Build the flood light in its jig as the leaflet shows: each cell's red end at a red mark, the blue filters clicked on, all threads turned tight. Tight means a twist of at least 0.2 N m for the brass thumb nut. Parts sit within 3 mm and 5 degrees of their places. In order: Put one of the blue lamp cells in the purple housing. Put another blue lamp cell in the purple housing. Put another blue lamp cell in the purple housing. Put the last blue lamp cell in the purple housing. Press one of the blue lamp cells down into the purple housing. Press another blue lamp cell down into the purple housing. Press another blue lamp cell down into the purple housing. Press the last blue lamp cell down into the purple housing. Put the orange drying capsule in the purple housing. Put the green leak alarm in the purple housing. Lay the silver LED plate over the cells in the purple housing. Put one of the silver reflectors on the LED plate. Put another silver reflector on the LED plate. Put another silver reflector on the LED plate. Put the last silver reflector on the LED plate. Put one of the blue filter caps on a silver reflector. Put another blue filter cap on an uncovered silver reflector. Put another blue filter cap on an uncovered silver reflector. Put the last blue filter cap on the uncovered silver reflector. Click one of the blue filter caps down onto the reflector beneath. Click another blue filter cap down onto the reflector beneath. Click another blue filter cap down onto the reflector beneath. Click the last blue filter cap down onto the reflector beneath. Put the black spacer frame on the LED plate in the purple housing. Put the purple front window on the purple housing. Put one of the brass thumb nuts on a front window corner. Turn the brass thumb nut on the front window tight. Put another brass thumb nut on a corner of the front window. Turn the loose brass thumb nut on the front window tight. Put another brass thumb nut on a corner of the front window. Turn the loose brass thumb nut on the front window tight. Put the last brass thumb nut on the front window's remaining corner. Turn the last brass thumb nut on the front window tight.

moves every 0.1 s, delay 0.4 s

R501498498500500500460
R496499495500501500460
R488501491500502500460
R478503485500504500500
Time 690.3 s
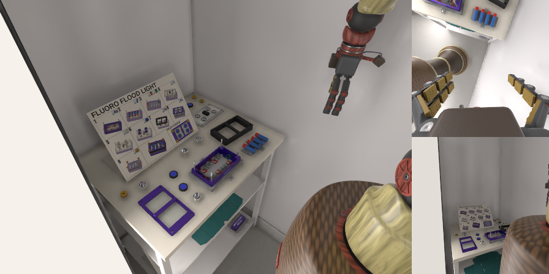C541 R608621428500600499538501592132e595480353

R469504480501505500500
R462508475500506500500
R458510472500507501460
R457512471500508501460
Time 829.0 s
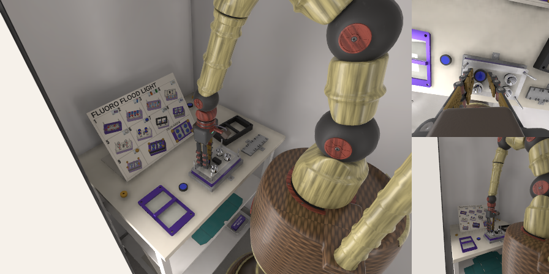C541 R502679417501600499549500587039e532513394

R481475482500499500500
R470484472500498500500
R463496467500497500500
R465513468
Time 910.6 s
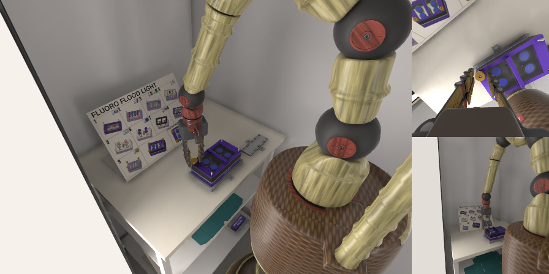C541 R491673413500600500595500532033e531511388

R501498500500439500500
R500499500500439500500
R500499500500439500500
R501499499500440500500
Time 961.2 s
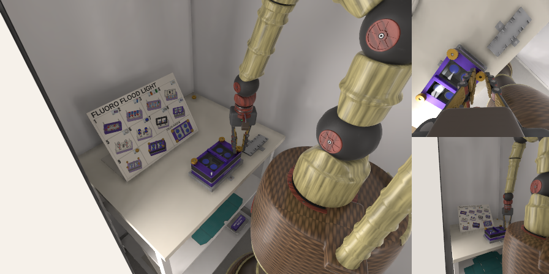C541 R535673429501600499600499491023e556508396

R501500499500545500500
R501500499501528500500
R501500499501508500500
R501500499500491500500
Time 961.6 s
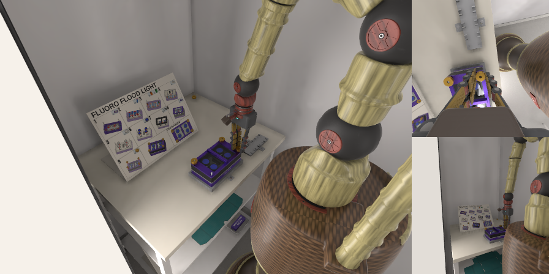C541 R535673429500600499555499417023e556508396

R501498499500468500500
R501498500500449500500
R501498499500441500500
R501499499500440500500
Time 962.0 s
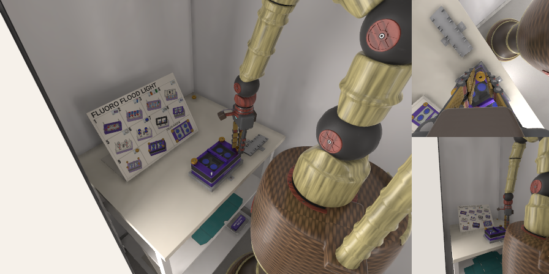C541 R535673429500600500527500404032e556508396

R501499499500439500500
R501499499500439499500
R500498499500439500500
R500498499500439500500
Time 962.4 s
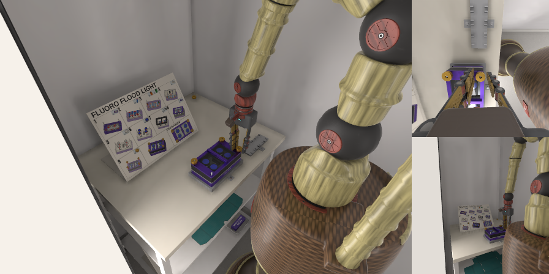C541 R535673429500600500584500446033e556508396

R501499499500439500500
R501499499500439500500
R501499499500439500500
R500498499500440500500
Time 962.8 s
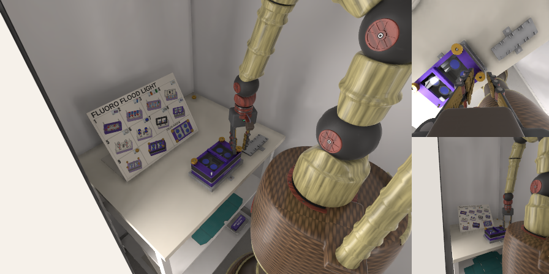C541 R535673429500600500595500532033e556508396

R500498499500440500500
R500498499500439500500
R501499499500439500500
R501499499500439500500
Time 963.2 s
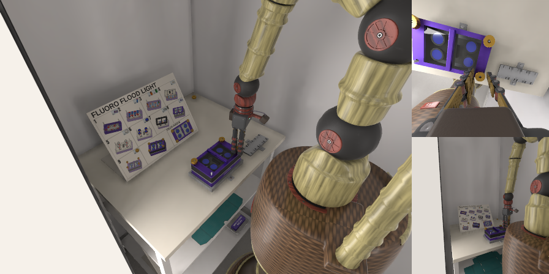C541 R535673429501600500534500594033e556508397

R501499499500439500500
R501498499500439500500
R501498499500440500500
R501498499500441500484
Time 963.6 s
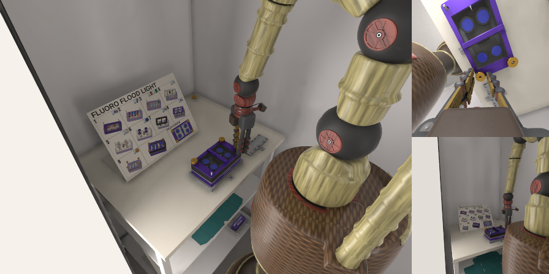C541 R535673429501600499448501585033e555507397

R501499499500450500500
R501499499500463500500
R501499499500480500500
hold
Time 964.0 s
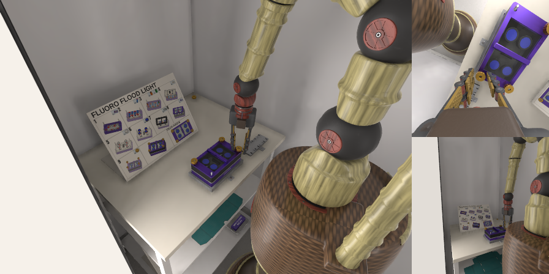C541 R535673429501600499403501523033e555507397

hold
hold
hold
R501498499500500500490
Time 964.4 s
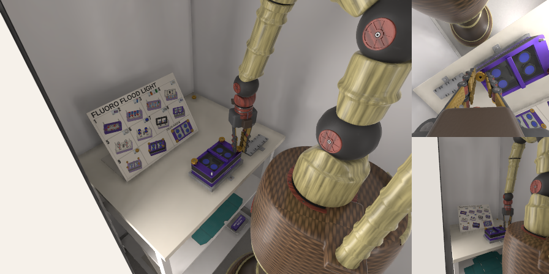C541 R535673429501600500405501467024e555507397

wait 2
R501499499500525500500
R501499499500549500500
R501499499500559500500
R500499499501560500500
R500499499501561500500
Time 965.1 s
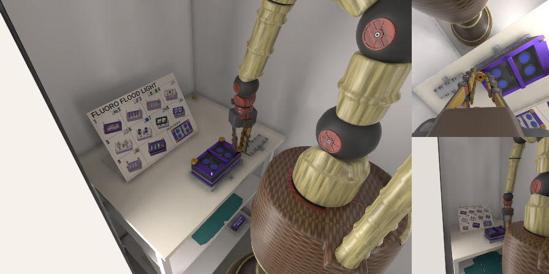C541 R535673429501600500405501468023e555507397

R500499499500561500500
R500499499500560501500
R501499499500560500500
R501498499500561500500
